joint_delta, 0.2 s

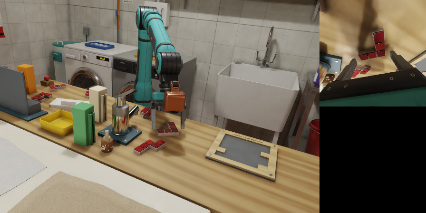R joints -26 -2 110 -1 52 1, 626 274 33, 32 16 -93, -43 90 0, 97. Camera 1385 408 441, -89 -20 -40, -25 96 8

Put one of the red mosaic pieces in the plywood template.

R501501509500490500500
